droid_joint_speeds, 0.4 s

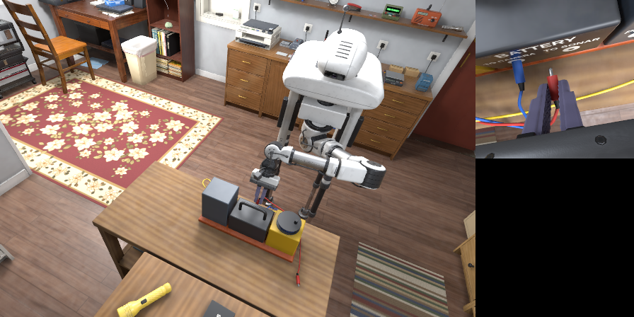R joints -45 107 77 136 94 87 91, 621 -145 931, 42 -2 -91, -6 -100 -1, 11. Torso joints 547. Base. Camera 1337 -60 1807, -71 -20 -68, -34 93 9

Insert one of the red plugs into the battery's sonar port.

[0.22, 0.01, 0.15, -0.17, 0.09, -0.04, -0.04, 1.00, 0.000, 0.000, 0.000, 0.000]
